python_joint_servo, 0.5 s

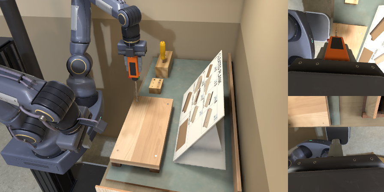R joints -5 -8 -15 105 -4 83 -10, 319 -291 260, 0 31 -95, 0 -95 -31, 0. L joints 19 4 47 109 -21 79 124, 340 154 243, 0 -1 -100, 100 1 0, 42. Torso joints 523. Base. Camera 617 -713 798, -21 76 -61, 97 23 -6
right.servo_j([-0.086, -0.142, -0.270, 1.826, -0.076, 1.445, -0.172])
right.gripper.move(0.000)
left.servo_j([0.338, 0.077, 0.813, 1.897, -0.365, 1.372, 2.168])
left.gripper.move(0.042)
torso.move(0.523)
base.move(0.000, 0.000, 0.000)

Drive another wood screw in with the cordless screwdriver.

right.gripper.move(0.001)
left.servo_j([0.340, 0.073, 0.810, 1.915, -0.364, 1.357, 2.166])
left.gripper.move(0.032)
